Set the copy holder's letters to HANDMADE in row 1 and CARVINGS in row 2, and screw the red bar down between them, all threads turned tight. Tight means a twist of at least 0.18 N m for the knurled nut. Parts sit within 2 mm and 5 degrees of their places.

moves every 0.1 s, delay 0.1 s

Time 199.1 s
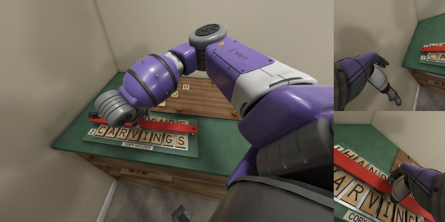C547 R474595324503600500515500599031t514523624i523569625m506569625r490543556e530526336 L403549263500600500565500424096t515512623i521394624m504394625r487393622e394545189 E460547

R502499500
hold
hold
hold
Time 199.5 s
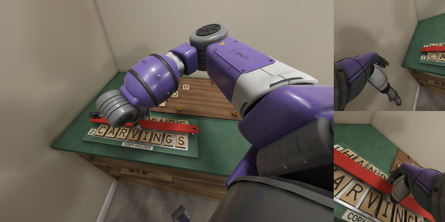C547 R475595324503600500515500599031t514523624i523569625m506569625r490543556e530526336 L403549263500600500565500424096t515512623i521394624m504394625r487393622e394545189 E460547

R499499500
R499500500
R499501500
hold
hold
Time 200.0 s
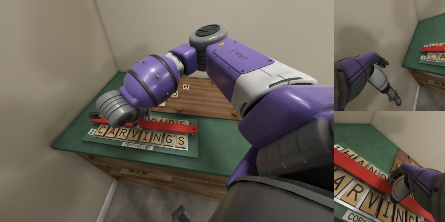C547 R474596324503600500515500599031t514523624i523569625m506569625r490543556e530526336 L403549263500600500565500424096t515512623i521394624m504394625r487393622e394545189 E460547

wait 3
R499498500
R499497500
hold
R501498500
R502499500
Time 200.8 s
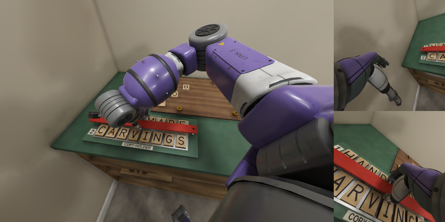C547 R474595324503600500515500599031t514523624i523569625m506569625r490543556e530526336 L403549263500600500565500424096t515512623i521394624m504394625r487393622e394545189 E460547

R502499499
R502499499
hold
R499499501
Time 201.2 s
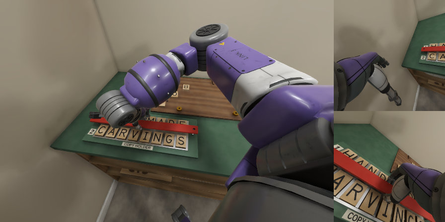C547 R475595324503600500515500599031t514523624i523569625m506569625r490543556e531526336 L403549263500600500565500424096t515512623i521394624m504394625r487393622e394545189 E460547

R498499501
R498500500
hold
R499500500t503521495
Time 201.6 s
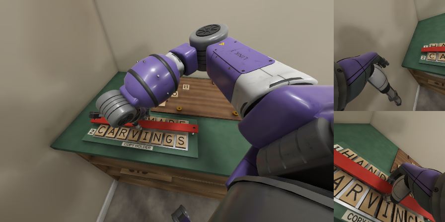C547 R474596324503600500515500599031t514524624i523569625m506569625r490543556e530526336 L403549263500600500565500424096t515512623i521394624m504394625r487393622e394545189 E460547

hold
hold
hold
hold
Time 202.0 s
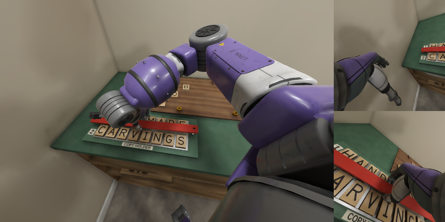C547 R475596324503600500515499599031t514523624i523569625m506569625r490543556e530526336 L403549263500600500565500424096t515512623i521394624m504394625r487393622e394545189 E460547

R499500500
R499501500500500501500
R500501500500500502500
R500502499500500502500
R500503500500500502500
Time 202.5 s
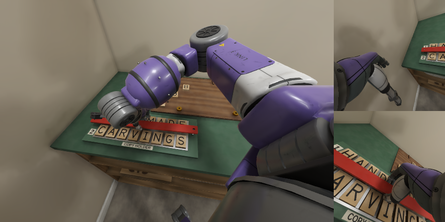C547 R475596324502600500515500599031t514523624i523569625m506569625r490543556e531527336 L403549263500600500565500424096t515512623i521394624m504394625r487393622e394545189 E460547

R500503500501500502500
R500502500501500502500t504522494
R500502499500500502500
R500502500500500502500
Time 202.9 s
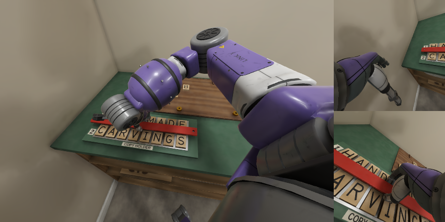C547 R475598324499600501515499599031t514523624i523569625m506569625r490543556e531528337 L403549263500600500565500424096t515512623i521394624m504394625r487393622e394545189 E460547

R500501500500500502500
hold
hold
R499499500
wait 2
R499500500
hold
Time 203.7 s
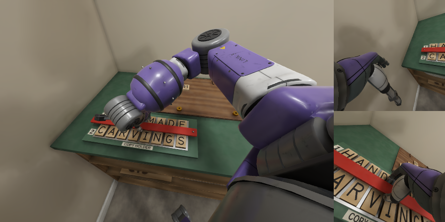C547 R475599324497600501515500599031t515523624i523569625m506569625r490543556e533529337 L403549263500600500565500424096t515512623i521394624m504394625r487393622e394545189 E460547

hold
R499500500
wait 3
R499500500t502511498i500494499m500495499
Rt501500500i500499500m500499500
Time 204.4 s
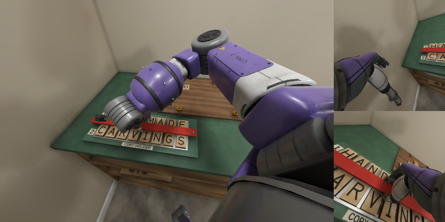C547 R475599324497600501515500599031t515523624i523569625m506569625r490543556e532529337 L403549263500600500565500424096t515512623i521394624m504394625r487393622e394545189 E460547

Rt500499500i500501500m500501500
Rt500499500i500502500m500502500
Rt500499500i500502500m500502500
Rt500498500i500503500m500503500
Rt500496500i500504500m500504500r500499504
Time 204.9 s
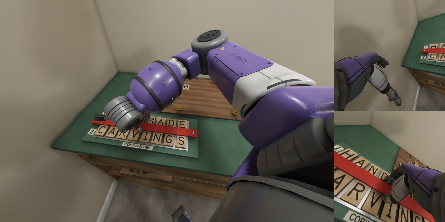C547 R474599324497600501515500599036t514521625i523572626m506572625r490543556e532529337 L403549263500600500565500424096t515512623i521394624m504394625r487393622e394545189 E460547

Rt500497500r500497506
Ri500502500r500497507
Rr500499505
Rr500500504
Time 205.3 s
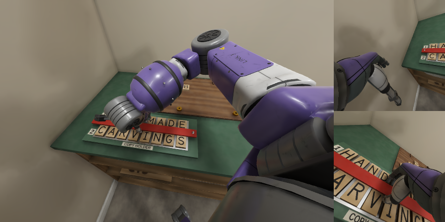C547 R474599324497600501515500599043t514518625i523575626m506575625r490540562e532529337 L403549263500600500565500424096t515512623i521394624m504394625r487393622e394545189 E460547

hold
hold
R501496500t501504500i500498500m500498500r500500501
R502490501500501500500t501510499i500495499m500496499r500500499
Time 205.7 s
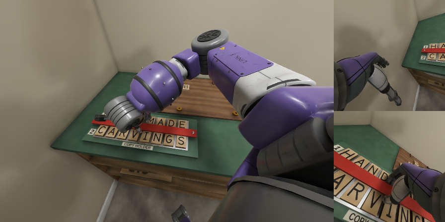C547 R475599324497600501515500599043t514518625i523575626m506575625r490540565e532529337 L403549263500600500565500424096t515512623i521394624m504394625r487393622e394545189 E460547

R507482505500502500500t502517497i500491499m500492498r500500497
R515476510500503500500t500499500i501500500m501500500r500500501e518484500
R527479516500505500500m500502501r500500502e531485500
R538486521500508499500i500504500
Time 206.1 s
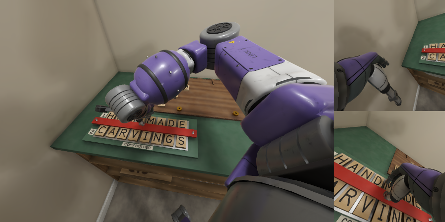C547 R479591327497600501518500598029t516527624i524570625m506571625r490540565e537525337 L403549263500600500565500424096t515512623i521394624m504394625r487393622e394545189 E460547

R544494524500509499500
R545498523500509499500
R547500522500509499500e550501490
R547501519500510500500e548502486
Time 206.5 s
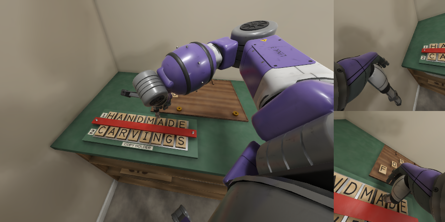C547 R497589337498600501531500595037t515521624i524573625m506573625r490540566e557524336 L403549263500600500565500424096t515512623i521394624m504394625r487393622e394545189 E460547

R547500518500510500500
R547500516500509499500
R549501515500509499500
R548500513500509499500
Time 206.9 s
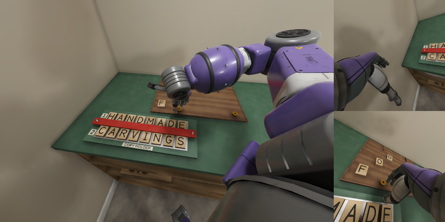C547 R520590345498600501545500589037t515521624i524573625m506573625r490540566e583527327 L403550264500600500565500424096t515512623i521394624m504394625r487393622e394545188 E460547

R549500511500510499500
R549500509500510499500
R548500507500509500500e536512465
R549500506500509500500e534514462
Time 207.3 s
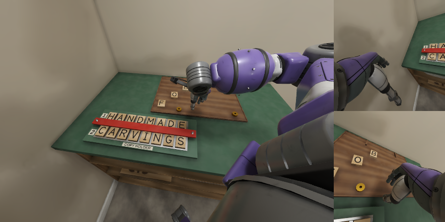C547 R538590349499600501556500583037t515521624i524573625m506573625r490540566e596530317 L403550264500600500565500424096t515512623i521394624m504394625r487393622e394545188 E460547

R550500504500510499500e530515461
R551499502500510499500
R549501500500509499500
R551502499500509499500
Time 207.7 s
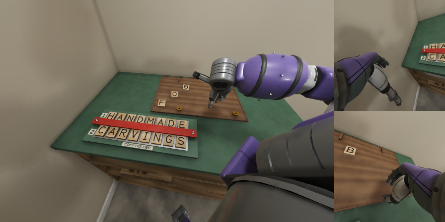C547 R559589351499600500567500575037t515521624i524573625m506573625r490540566e609535301 L403549263500600500565500424096t515512623i521394624m504394625r487393622e394545189 E460547

R551506497500509500500
R551512496500509500500
R546517494500509499500e510505467
R539519494500507499500e506506474
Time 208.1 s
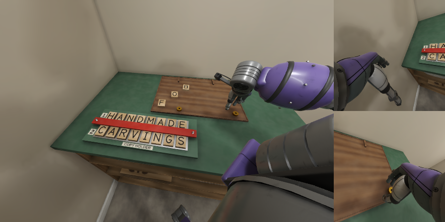C547 R581593349499600500576500565037t515521624i524573625m506573625r490540566e617537284 L403549263500600500565500424096t515512623i521394624m504394625r487393622e394545189 E460547

R526515496500505500500
R514509497
R505503499
hold
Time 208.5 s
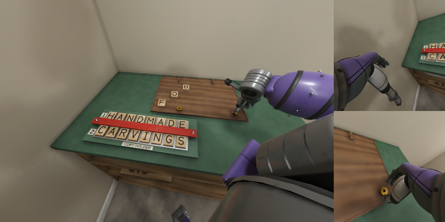C547 R590598348500600500580501561037t515521624i524573625m506573625r490540566e619538275 L403549263500600500565500424096t515512623i521394624m504394625r487393622e394545189 E460547

hold
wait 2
R499502501500501500500t500502500m500499500
R499506501t501508499i500498500m500496499r500500499
R499511501500502500500t500502500i500500501m500499500r500500499
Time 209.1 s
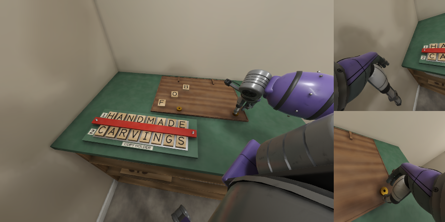C547 R590599348500600500580500560036t515522624i524573625m506572625r490540566e619538276 L403549263500600500565500424096t515512623i521394624m504394625r487393622e394545189 E460547

R499515501500502500500t500507499i500497500m500497499
R499513501500502500500t499497500i500499500m500501500r500500501
R499508501r500500501
R500504500
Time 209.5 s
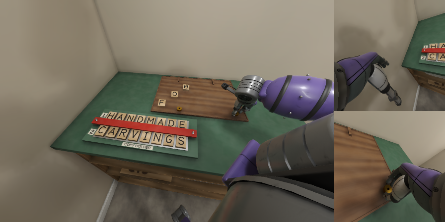C547 R590604348500600500582500558030t515525624i524571625m506570625r490540566e619538278 L403549263500600500565500424096t515512623i521394624m504394625r487393622e394545189 E460547

R500501500
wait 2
Rt500502500i500498500m500498500
R500500500500499500500t500504500i500495500m500496500
R500500500500498500500
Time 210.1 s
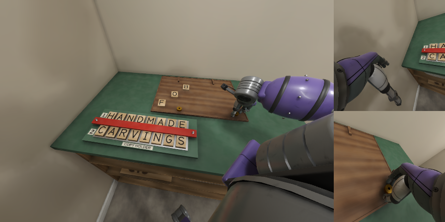C547 R590605348500600500581500558032t515524624i524570625m506570625r490540566e618538278 L403549263500600500565500424096t515512623i521394624m504394625r487393622e394545189 E460547

R500500500500497500500t500503500i500495500m500496500
Rt500503500i500495500m500496500
Ri500495500m500496500
Rt500498500i500501500m500496500
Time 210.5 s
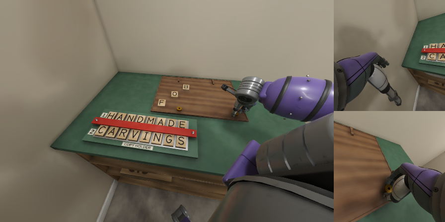C547 R590605348500600500580500560024t515527624i524565625m506566625r490540566e619538278 L403549263500600500565500424096t515512623i521394624m504394625r487393622e394545189 E460547

Rt501503500i500498500m500499500
Rt501510498i499495499m500498499r500500498
Rt501514497i499493498m500497498r500500497
Rt501510497i499495498r500500497
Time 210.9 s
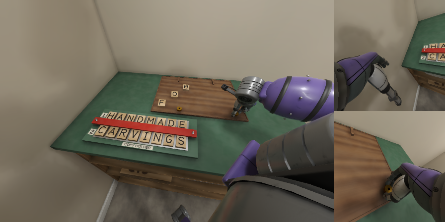C547 R590604348500600500580500560022t515527624i524563626m506564625r490540566e619538278 L403549263500600500565500424096t515512623i521394624m504394625r487393622e394545189 E460547

Rt501511497i499494498m500496498r500500497
Rr500500497
Rr500500497
Rm500495498r500500497
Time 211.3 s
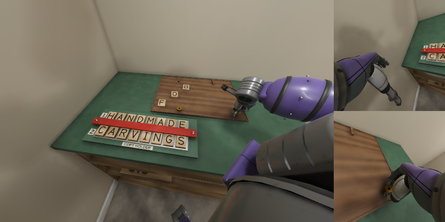C547 R590605348500600500580500560021t515528624i524563625m506564625r490540562e619538278 L403549263500600500565500424096t515512623i521394624m504394625r487393622e394545189 E460547

R500499500t502512497i499493498r500501497
R500496500r500501497
R500491499
R499480499500497500500t501513497r500501498e502500492
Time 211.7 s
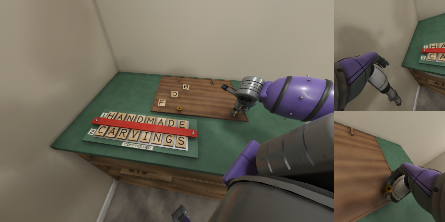C547 R590604348500600500580500560021t515528624i524563625m506564625r490541558e619538278 L403549263500600500565500424096t515512623i521394624m504394625r487393622e394545189 E460547

R497471499500492500500e503499488
R494471497500484500500t501514496i499492497m500494498r500501499e504499482
R491476495500476500500t502515496i499491498m500493498r500501499
R488485493500471500500t502516496
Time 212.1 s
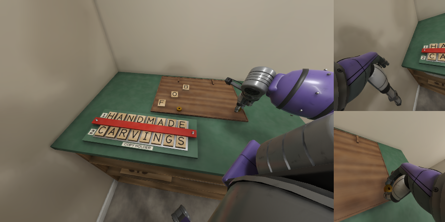C547 R588594348500600500572500570020t514528624i524563625m506564625r490542556e620538273 L403549263500600500565500424096t515512623i521394624m504394625r487393622e394545189 E460547

R487494493500467500500i498491497
R486499493500466500500e502495473
R487500493501466500500e501494474
R487500493501466501500e500489479
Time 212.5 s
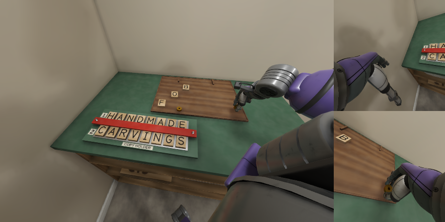C547 R582590344501600500528500596020t514528624i524563625m506564625r490543555e621534259 L403549263500600500565500424096t515512623i521394624m504394625r487393622e394545189 E460547

R487500493500466501500e500486485
R486500493500466501500e500483491
R486500493500465500500e500480497
R487500493500466500500e500482501
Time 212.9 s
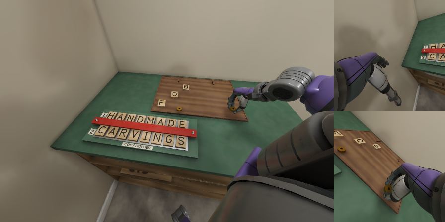C547 R577590342500600500484500599020t514528624i524563625m506564625r490543555e621529255 L403549263500600500565500424096t515512623i521394624m504394625r487393622e394545189 E460547

R487500493500465500500e500488505
R486499493500466500500e500497509
R486500493500466501500e501508509
R486500493500466501500e500514514
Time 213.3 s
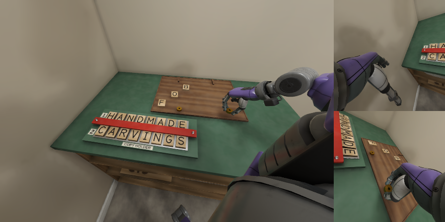C547 R571590338501600500439500579020t514528624i524563625m506564625r490543555e621524257 L403549263500600500565500424096t515512623i521394624m504394625r487393622e394545189 E460547

R486500493500466500500e500515517
R486500492500466500500
R486500492500465500500
R487500493500466500500t503516495
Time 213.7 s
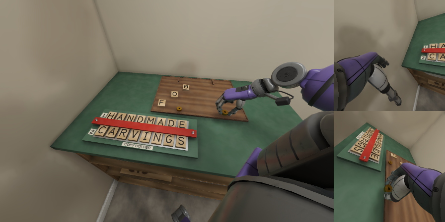C547 R566590335500600500408500540020t514528624i524563625m506564625r490543555e621530263 L403549263500600500565500424096t515512623i521394624m504394625r487393622e394545189 E460547

R486500493500465500500
R486500493500466500500
R486500493500466500500e493503532
R487500493500466500500e492505531
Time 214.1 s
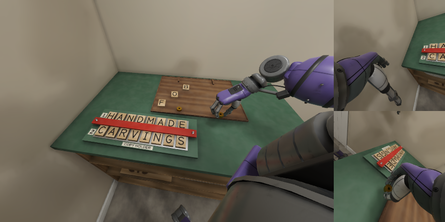C547 R560590332500600500400500491020t515529624i524563625m506564625r490543555e620532275 L403549263500600500565500424096t515512623i521394624m504394625r487393622e394545189 E460547

R486500493500466500500
R486500493500466500500
R486500492499466499500
R486500493500467500500
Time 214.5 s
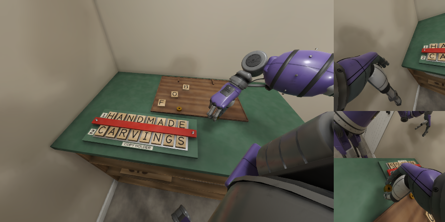C547 R554590329500600500421500439020t515529624i524563625m506564625r490543555e614532292 L403549263500600500565500424096t515512623i521394624m504394625r487393622e394545189 E460547

R486500493500466500500
R486500493500466500500
R486500493500467500500
R486500493500467500500
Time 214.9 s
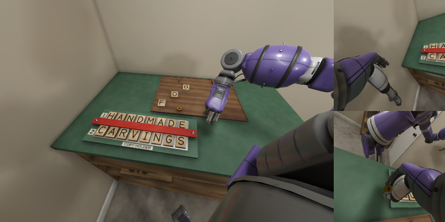C547 R548590326500600500460500409020t515529624i524563625m506564625r490543555e607530304 L403549263500600500565500424096t515512623i521394624m504394625r487393622e394545189 E460547

R487500492500466500500
R487500492500467500500
R486500493500467500500
R486500493500466500500
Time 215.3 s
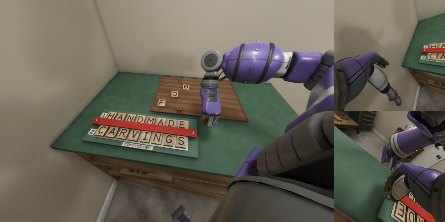C547 R543590323500600500502500400020t515529624i524563625m506564625r490543555e600530312 L403549263500600500565500424096t515512623i521394624m504394625r487393622e394545189 E460547

R486500493500466500500
R486500493500467500500e474496522
R486500492500467500500
R487500493500467500500
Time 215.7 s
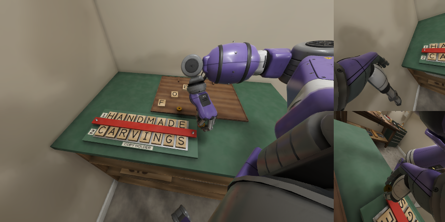C547 R537590320500600500550500414020t515529624i524563625m506564625r490543555e590529322 L403549263500600500565500424096t515512623i521394624m504394625r487393622e394545189 E460547

R487501492500467500500
R488503494500470500500
R490506494500474500500
R493506496500483500500
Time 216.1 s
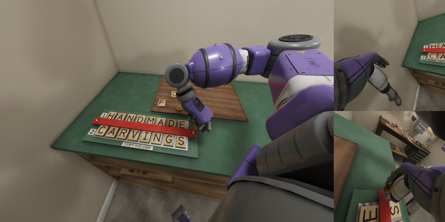C547 R532591317500600500584500446020t515529624i524563625m506564625r490543555e579529329 L403549263500600500565500424096t515512623i521394624m504394625r487393622e394545189 E460547

R497504498500491500500
R499502499
hold
hold
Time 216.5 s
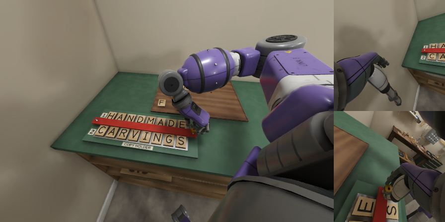C547 R530593316500600500592500461020t515529624i524563625m506564625r490543555e574530331 L403549263500600500565500424096t515512623i521394624m504394625r487393622e394545189 E460547

hold
R500500501500500500500
hold
Rt501516495i499492498m499492497
hold
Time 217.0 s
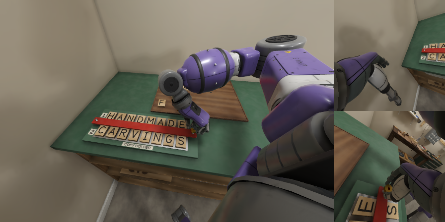C547 R530593316500600500592500461020t515529624i524563625m506564625r490543555e574530331 L403549263500600500565500424096t515512623i521394624m504394625r487393622e394545189 E460547

hold
R500502500
R501504501
R501505502
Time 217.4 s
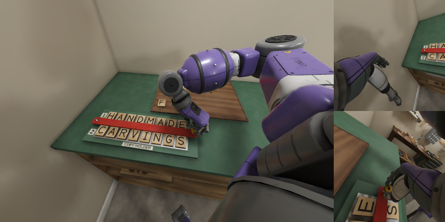C547 R530593316500600500592500461020t515529624i524563626m505564625r490543555e574530331 L403549263500600500565500424096t515512623i521394624m504394625r487393622e394545189 E460547

R501505502
R500504501
R500504500
R500503500
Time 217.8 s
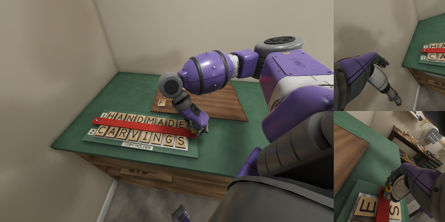C547 R530596316500600500592500461020t515529624i524563626m505564625r490543555e574531331 L403549263500600500565500424096t515512623i521394624m504394625r487393622e394545189 E460547

R500503500
hold
hold
R500501500500502500500
R500501500500506500500
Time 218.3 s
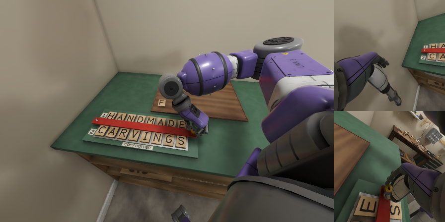C547 R530596316500600500592500461020t515529624i524563626m505564625r490543555e574531331 L403549263500600500565500424096t515512623i521394624m504394625r487393622e394545189 E460547

R500500500500516500500
R500500500500528500500
R500501500500540500500e519497491
R500501501500549500500
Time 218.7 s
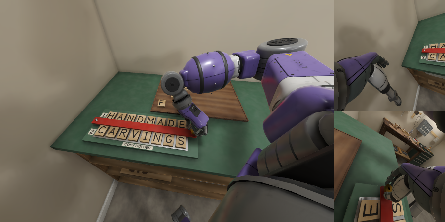C547 R530596316500600500581500441020t514529624i524563626m505564625r490543555e577531330 L403549263500600500565500424096t515512623i521394624m504394625r487393622e394545189 E460547

R500500501500552500500
R500500501500553500500
R500501501500554500500i498490497
R500500501501553500500
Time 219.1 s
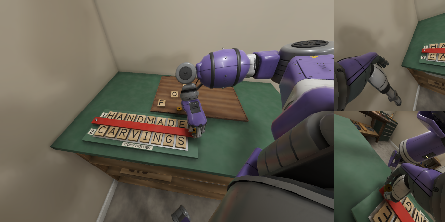C547 R530596316501600500519500402020t514529624i525564626m505564625r490543555e589531323 L403549263500600500565500424096t515512623i521394624m504394625r487393622e394545189 E460547

R500500501501554500500
R500501501501554501500
R500501502501553501500e533500457 Le500501500
R500500502500553500500
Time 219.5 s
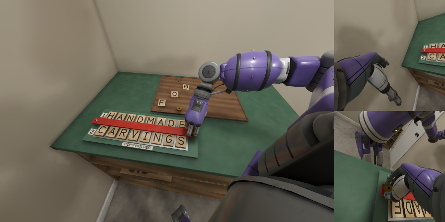C547 R530596316501600500445500416019t514530624i525564626m505564625r490543555e604530309 L403549263500600500565500424096t515512623i521394624m504394625r487393622e394545189 E460547

R500500502500543500500
R500501502501533500500
R500500502501518501500
R500500502501506501500
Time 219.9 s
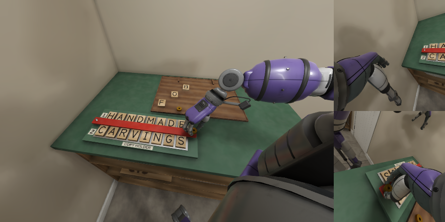C547 R530596316500600499406500465019t515530624i525564626m505564625r490543555e613529294 L403549263500600500565500424096t515512623i521394624m504394625r487393622e394545189 E460547

hold
hold
R500500500500500500500
hold
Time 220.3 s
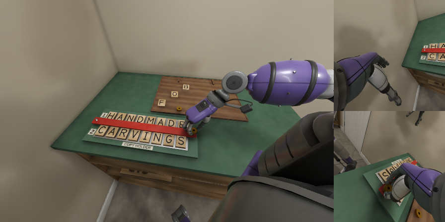C547 R530596316499600499404499471019t515530624i525564626m505564625r490543555e614529292 L403549263500600500565500424096t515512623i521394624m504394625r487393622e394545189 E460547

hold
hold
R500500500500500500500
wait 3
Rt501514496m501493497
R500500501501497500500t501507499i499495499m500497499
